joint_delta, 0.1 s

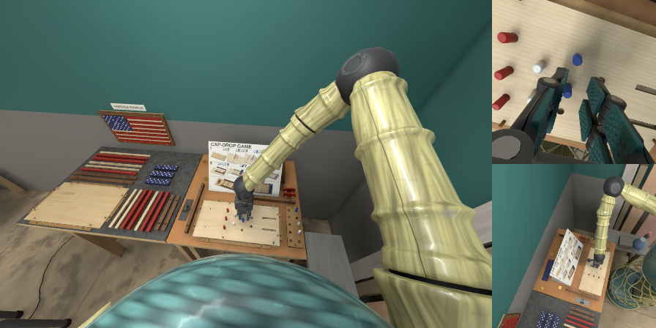R joints 112 -1 38 118 -91 -34 105, 510 83 926, 0 0 -100, 6 -100 0, 26. Torso joints 834. Base. Camera 130 13 1684, 69 11 -72, 16 -99 0

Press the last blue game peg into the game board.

R519541484517512505456500 T499 B500500500
